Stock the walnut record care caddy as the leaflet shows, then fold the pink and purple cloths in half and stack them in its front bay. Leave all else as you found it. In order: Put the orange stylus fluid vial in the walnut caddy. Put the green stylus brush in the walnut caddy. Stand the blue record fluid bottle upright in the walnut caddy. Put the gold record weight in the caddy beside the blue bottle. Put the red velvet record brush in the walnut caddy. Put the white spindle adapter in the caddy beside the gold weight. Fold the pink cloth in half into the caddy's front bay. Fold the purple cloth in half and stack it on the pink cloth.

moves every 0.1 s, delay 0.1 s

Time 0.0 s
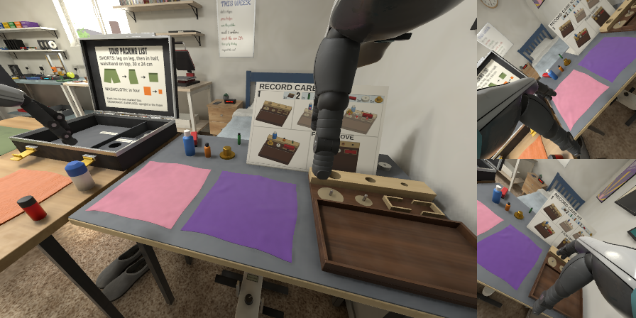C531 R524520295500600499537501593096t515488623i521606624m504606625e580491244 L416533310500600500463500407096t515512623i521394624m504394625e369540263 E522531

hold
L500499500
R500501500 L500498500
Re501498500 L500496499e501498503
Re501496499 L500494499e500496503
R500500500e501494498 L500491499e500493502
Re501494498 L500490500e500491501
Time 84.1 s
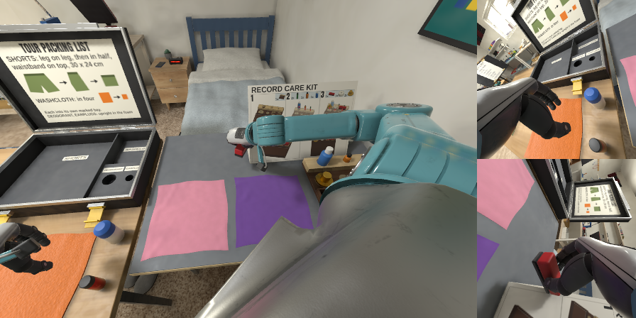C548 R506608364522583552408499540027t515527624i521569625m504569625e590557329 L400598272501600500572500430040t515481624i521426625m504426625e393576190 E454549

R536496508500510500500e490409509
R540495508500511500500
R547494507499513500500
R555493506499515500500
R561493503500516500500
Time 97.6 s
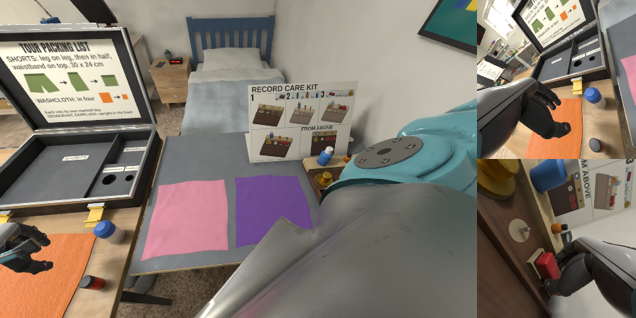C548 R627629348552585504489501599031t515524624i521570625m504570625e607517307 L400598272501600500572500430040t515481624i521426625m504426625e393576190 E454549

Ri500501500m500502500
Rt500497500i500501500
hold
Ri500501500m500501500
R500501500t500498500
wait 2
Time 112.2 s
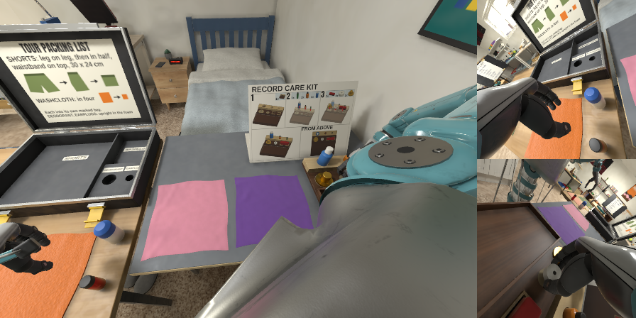C548 R602627345502600501403502475031t515523624i521570625m504569625e609528309 L400598272501600500572500430040t515481624i521426625m504426625e393576190 E454549

R500505500
R500505500
R500504500
R500504500
R500505500
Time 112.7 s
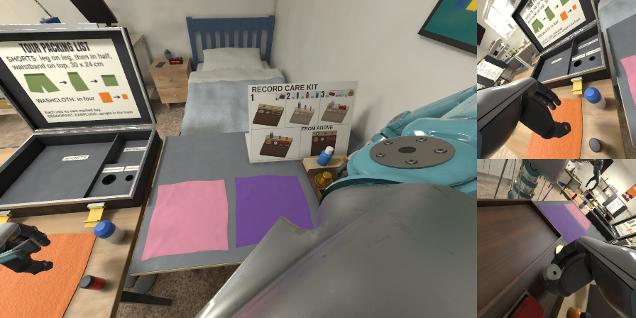C548 R602630345501600501403502475031t515523624i521570625m504569625e608530311 L400598272501600500572500430040t515481624i521426625m504426625e393576190 E454549

R500505500
R500505500
R500505500
R500504500
hold
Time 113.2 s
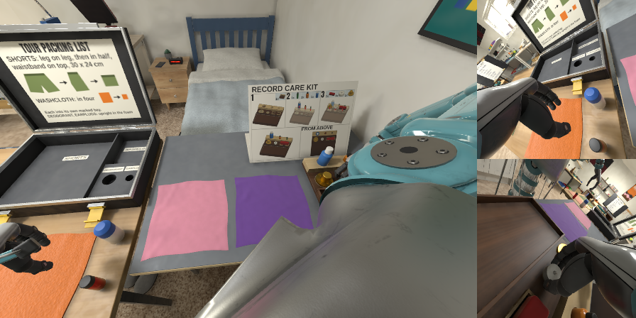C548 R602633345501600501403502475031t515523624i521570625m504569625e607532312 L400598272501600500572500430040t515481624i521426625m504426625e393576190 E454549

hold
Rt501509498i499494499m501498499
Rt500503500i500498500m500499500
Rt500499500i500501500m500501500
Rt500499500i500502500
Rt500499500i500502500m500502500
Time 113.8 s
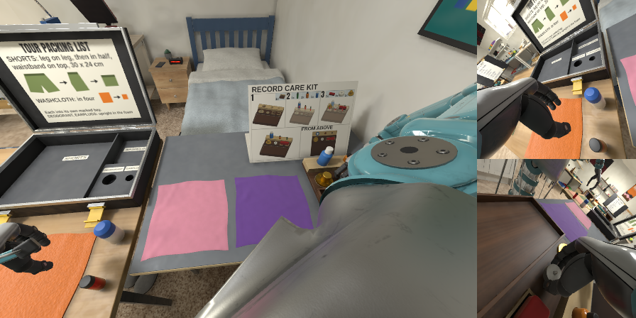C548 R602633345501600501403501475034t515521624i521570625m504570625e607532312 L400598272501600500572500430040t515481624i521426625m504426625e393576190 E454549

Rt500498500i500503500m500503500
Rt500495500i500506500m500506500
Ri500507500
Ri500507500
Ri500506500m500502500
hold
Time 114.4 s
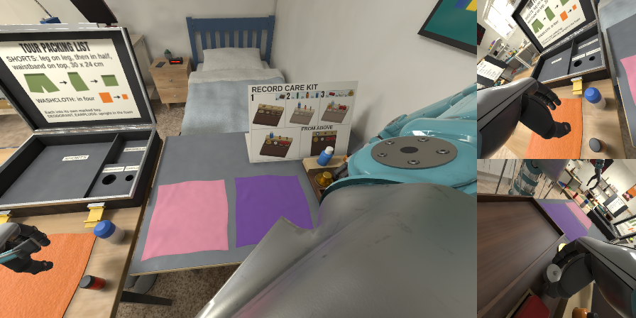C548 R602633345501600501403502475046t515516624i521578625m504576625e607532312 L400598272501600500572500430040t515481624i521426625m504426625e393576190 E454549

Rm501502501
Ri499501501
Ri499500501
Ri500498500
Ri500497500
R500495500500502500500t501494500i500504500m500508500
R499484500500505500500t501491500i500508500m500513500
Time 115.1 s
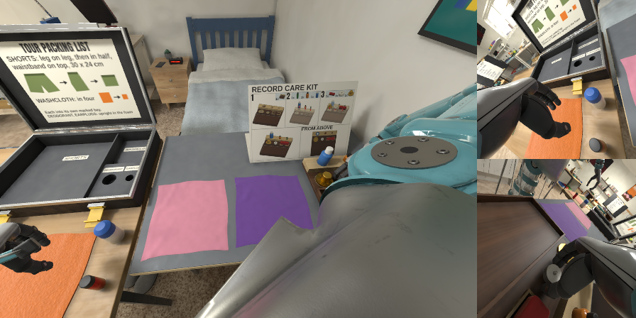C548 R602633345501600501403501475048t515516624i521579626m505578626e607532312 L400598272501600500572500430040t515481624i521426625m504426625e393576190 E454549

R493470498500508500500i500507500m499508500
R484458496500511500500t500496500m499502500
R471454493500514500500e505461468
R458458490500515501500
R449466488500516502500
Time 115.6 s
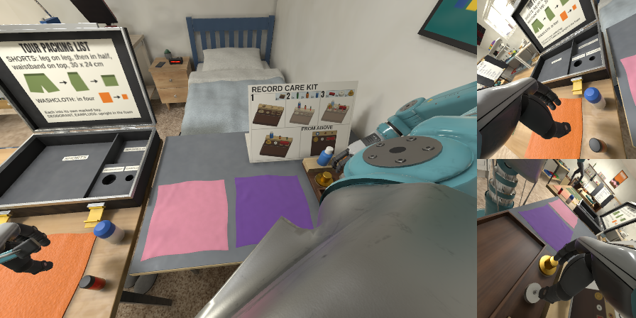C548 R593614343502600500400502494064t515507624i521586626m504587626e610518301 L400598272501600500572500430040t515481624i521426625m504426625e393576190 E454549

R444472487500516502500
R443476487500515501500
R446478488500514501500
R456483490500512502500
R468488492500509502500
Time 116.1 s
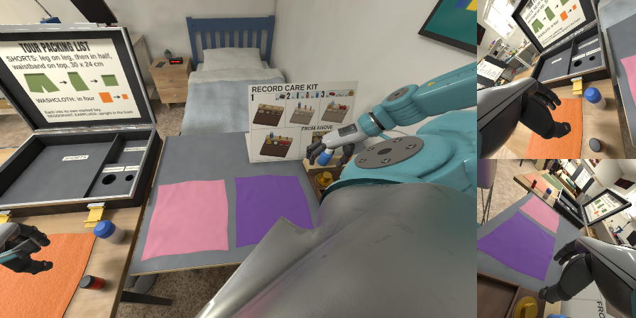C548 R563600336501600500403501522064t515507624i521586626m504587626e604498291 L400598272501600500572500430040t515481624i521426625m504426625e393576190 E454549

R481493495500506501500
R492497498
hold
hold
hold
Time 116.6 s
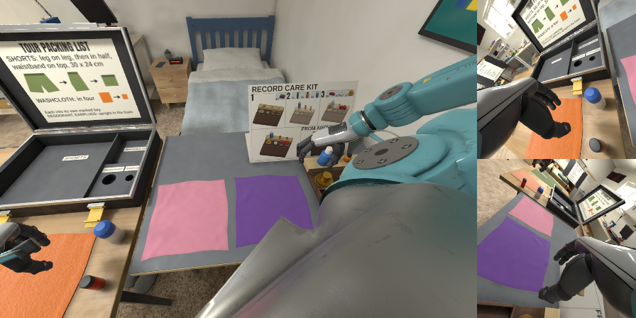C548 R558598334501600500404501528064t515507624i521586626m504587626e603495290 L400598272501600500572500430040t515481624i521426625m504426625e393576190 E454549

hold
R498500502
R494501505501500501500
R488503510503501502500
R481504515504501503500
R474505519505501504500
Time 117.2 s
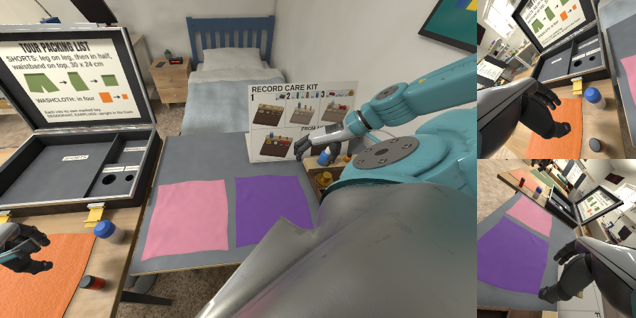C548 R555598337499600502404499528064t515507624i521586626m504587626e603497292 L400598272501600500572500430040t515481624i521426625m504426625e393576190 E454549

R468505523506502505500
R461504525507503506500
R455503526508504507500
R450503525507506508500
R446501524506507509500
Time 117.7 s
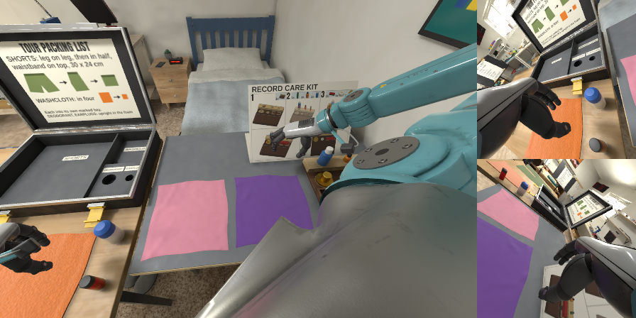C548 R534601351489598514407485532064t515507624i521586626m504587626e603510308 L400598272501600500572500430040t515481624i521426625m504426625e393576190 E454549

R443499521506508509500e494537533
R441498517504509509500e491543533
R441496513502510508500
R443494509501511507500
R446493505500511506500
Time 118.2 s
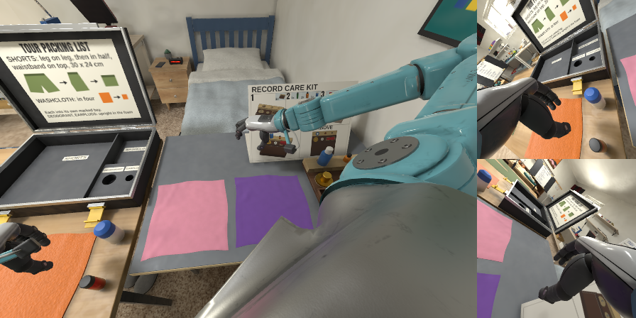C548 R507600360478595522415470544064t515507624i521586626m504587626e599526323 L400598272501600500572500430040t515481624i521426625m504426625e393576190 E454549

R449492501499510505500
R454490499498510503500
R460489496498509500500e465544519
R466489493498508498500e463544514
R472491491497507497500e462543509
